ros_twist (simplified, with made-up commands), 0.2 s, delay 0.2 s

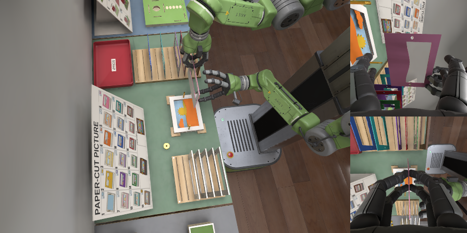R 458 -123 231, 0 0 -100, -100 -1 0, 0, tips 18 -5 145, 18 6 145, -18 6 145, -18 -5 145. L 424 -45 161, 100 1 -1, 1 0 100, 126, tips 18 82 141, 18 -83 141, -18 -83 142, -18 83 141. Base. Camera 621 342 941, -9 -34 -94, -99 13 5

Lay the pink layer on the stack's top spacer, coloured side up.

right_twist: {linear: {x: -0.002, y: -0.001, z: 0.001}, angular: {x: 0.00, y: 0.00, z: 0.00}}
right_gripper: {position: 0.000}
right_thumb: {thumb_x: 0.000, thumb_y: 0.000, thumb_z: 0.000}
right_index: {index_x: 0.000, index_y: 0.000, index_z: 0.000}
right_middle: {middle_x: 0.000, middle_y: 0.000, middle_z: 0.000}
right_ring: {ring_x: 0.000, ring_y: 0.000, ring_z: 0.000}
left_twist: {linear: {x: -0.002, y: -0.004, z: 0.001}, angular: {x: 0.00, y: 0.00, z: 0.00}}
left_gripper: {position: 0.126}
left_thumb: {thumb_x: 0.000, thumb_y: 0.000, thumb_z: 0.000}
left_index: {index_x: 0.000, index_y: 0.000, index_z: 0.000}
left_middle: {middle_x: 0.000, middle_y: 0.000, middle_z: 0.000}
left_ring: {ring_x: 0.000, ring_y: 0.000, ring_z: 0.000}
cmd_vel: {linear: {x: 0.000, y: 0.000}, angular: {z: 0.00}}
